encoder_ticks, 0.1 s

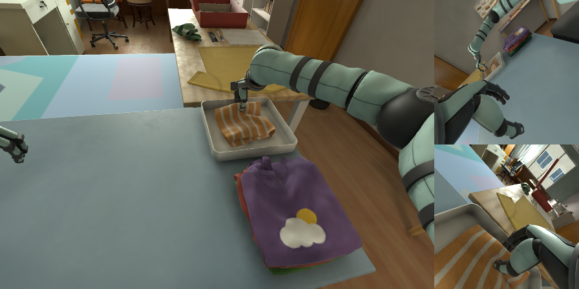R joints 106 53 -86 62 96 -62 56, 759 -223 829, -3 0 -100, 100 0 -3, 23, tips 13 22 104, 18 57 105, 4 57 105. L joints 75 92 -41 102 150 -86 -20, 520 289 922, 0 0 -100, -26 97 0, 50, tips 12 -8 104, 18 -71 105, 4 -70 106. Torso joints 106. Base. Head -12 28. Camera 253 -18 1202, 66 -18 -73, -20 -98 7
3249,2654,1064,2758,3144,1344,2685,23,13,22,104,18,57,105,4,57,105,2898,3091,1581,3208,3754,1066,1821,50,12,-8,104,18,-71,105,4,-70,106,106,0,0,2048,1911,2367

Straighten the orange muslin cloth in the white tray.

3255,2643,1070,2732,3138,1348,2670,23,13,22,104,18,57,105,4,57,105,2898,3091,1581,3208,3754,1066,1821,50,13,-8,105,18,-71,105,4,-70,106,106,0,0,2048,1911,2367
